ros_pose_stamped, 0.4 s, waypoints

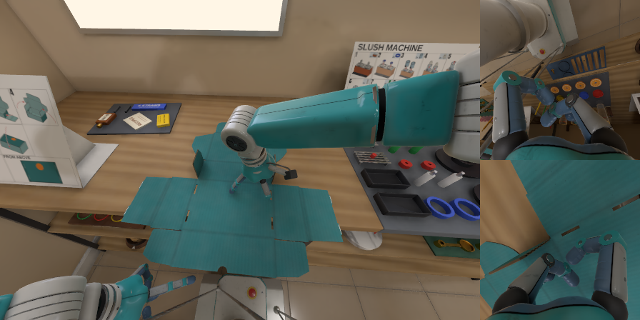R 409 -50 826, 7 -31 -95, -22 92 -32, 61, tips 0 23 85, 20 0 91, 0 98 106, -20 0 91. L 140 201 736, 10 -22 -97, -38 89 -24, 64, tips 0 -23 85, 19 0 91, 0 -101 104, -20 0 91. Base. Head 4 49. Camera 152 5 1221, 65 4 -76, 7 -100 0
right_pose: {position: {x: 0.4091, y: -0.0505, z: 0.8262}, orientation: {x: -0.113, y: 0.981, z: -0.159, w: 0.020}}
right_gripper: {position: 0.0614}
right_thumb: {thumb_x: 0.0000, thumb_y: 0.0233, thumb_z: 0.0848}
right_index: {index_x: 0.0197, index_y: 0.0000, index_z: 0.0909}
right_middle: {middle_x: 0.0000, middle_y: 0.0981, middle_z: 0.1062}
right_ring: {ring_x: -0.0197, ring_y: 0.0000, ring_z: 0.0909}
left_pose: {position: {x: 0.1398, y: 0.2009, z: 0.7357}, orientation: {x: -0.198, y: 0.973, z: -0.117, w: 0.027}}
left_gripper: {position: 0.0638}
left_thumb: {thumb_x: 0.0000, thumb_y: -0.0235, thumb_z: 0.0849}
left_index: {index_x: 0.0192, index_y: 0.0000, index_z: 0.0906}
left_middle: {middle_x: 0.0000, middle_y: -0.1006, middle_z: 0.1042}
left_ring: {ring_x: -0.0196, ring_y: 0.0000, ring_z: 0.0908}
base: {forward: 0.0000, left: 0.0000, turn_left: 0.000}
head: {pan: 0.067, tilt: 0.858}

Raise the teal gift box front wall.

right_pose: {position: {x: 0.4073, y: -0.0537, z: 0.8191}, orientation: {x: -0.108, y: 0.977, z: -0.183, w: 0.020}}
right_gripper: {position: 0.0589}
right_thumb: {thumb_x: 0.0000, thumb_y: 0.0237, thumb_z: 0.0853}
right_index: {index_x: 0.0198, index_y: 0.0000, index_z: 0.0909}
right_middle: {middle_x: 0.0000, middle_y: 0.0950, middle_z: 0.1085}
right_ring: {ring_x: -0.0198, ring_y: 0.0000, ring_z: 0.0909}
left_pose: {position: {x: 0.1669, y: 0.1773, z: 0.7673}, orientation: {x: -0.248, y: 0.960, z: -0.124, w: 0.034}}
left_gripper: {position: 0.0641}
left_thumb: {thumb_x: 0.0000, thumb_y: -0.0236, thumb_z: 0.0856}
left_index: {index_x: 0.0194, index_y: 0.0000, index_z: 0.0914}
left_middle: {middle_x: 0.0000, middle_y: -0.1013, middle_z: 0.1035}
left_ring: {ring_x: -0.0194, ring_y: 0.0000, ring_z: 0.0905}
base: {forward: -0.0001, left: 0.0000, turn_left: 0.000}
head: {pan: 0.069, tilt: 0.856}
